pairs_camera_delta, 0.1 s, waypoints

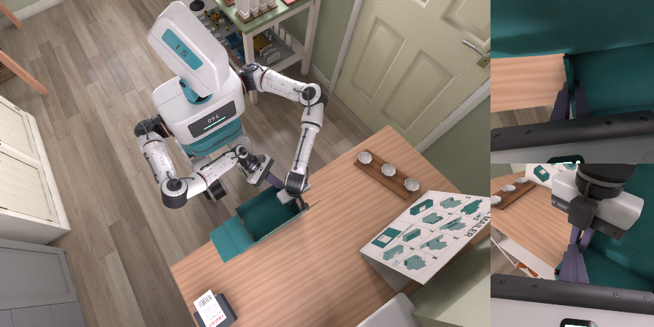R 171 111 1119, 76 58 28, -50 81 -30, 0. L 203 163 1152, 12 39 91, -85 52 -12, 10. Base. Camera 1954, -9 -40 -91

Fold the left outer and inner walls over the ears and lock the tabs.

R: position x=-2 y=+9 z=+20 rotation rx=+0.5 ry=-1.1 rz=+0.4 grip=+1 | L: position x=+3 y=+1 z=+8 rotation rx=+0.8 ry=+0.7 rz=+0.1 grip=-1 | base forward=+0 left=+0 turn_left=+0.0
